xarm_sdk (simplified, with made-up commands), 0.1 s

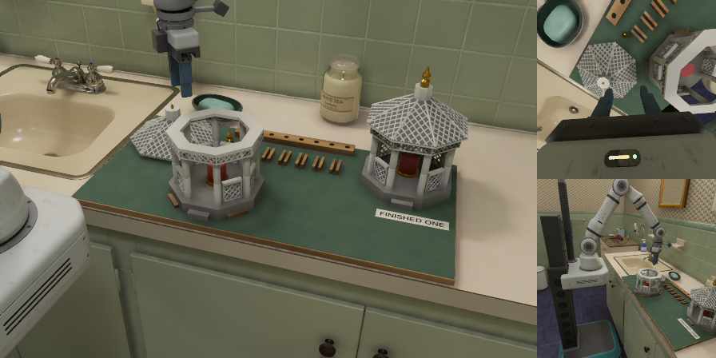R 525 -78 970, 0 0 -100, -68 -73 0, 48. Base. Camera -342 -560 1413, 78 27 -56, 34 -94 2
arm.set_servo_cartesian([524.6, -78.0, 970.4, 179.9, 0.0, -42.7])
arm.set_gripper_position(372)
base.move(0.0, 0.0, 0.0)

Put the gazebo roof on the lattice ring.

arm.set_servo_cartesian([551.3, -46.1, 946.2, 180.2, 0.0, -42.7])
base.move(0.1, 0.0, 0.0)
